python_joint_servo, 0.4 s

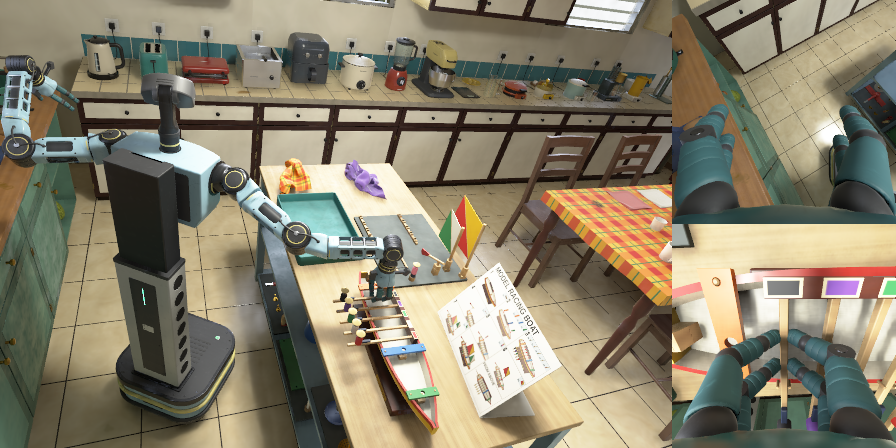R joints -51 60 84 48 -124 98 -105, 52 -786 114, -1 -1 -100, -85 -53 1, 3, tips 18 -9 131, 19 10 131, -19 10 130, -19 -10 131. L joints 100 132 -57 104 -75 93 -111, 231 613 395, 62 10 -78, 7 -99 -7, 112, tips 19 66 131, 19 -66 131, -19 -66 131, -19 66 131. Torso joints 702. Base. Camera -1072 -795 1211, 79 14 -60, 29 -94 16
right.servo_j([-0.882, 1.056, 1.461, 0.842, -2.165, 1.707, -1.827])
right.gripper.move(0.003)
right.move_thumb(0.018, -0.009, 0.131)
right.move_index(0.019, 0.010, 0.131)
right.move_middle(-0.019, 0.010, 0.130)
right.move_ring(-0.019, -0.010, 0.131)
left.servo_j([1.737, 2.299, -0.995, 1.817, -1.304, 1.623, -1.934])
left.gripper.move(0.112)
left.move_thumb(0.019, 0.066, 0.131)
left.move_index(0.019, -0.066, 0.131)
left.move_middle(-0.019, -0.066, 0.131)
left.move_ring(-0.019, 0.066, 0.131)
torso.move(0.702)
base.move(0.000, 0.000, 0.000)

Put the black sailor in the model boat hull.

right.servo_j([-0.881, 1.066, 1.457, 0.825, -2.164, 1.699, -1.832])
right.gripper.move(0.000)
right.move_thumb(0.018, 0.002, 0.125)
right.move_index(0.019, -0.008, 0.121)
right.move_middle(-0.019, -0.009, 0.121)
right.move_ring(-0.019, 0.008, 0.121)
left.servo_j([1.737, 2.299, -0.993, 1.819, -1.304, 1.623, -1.932])
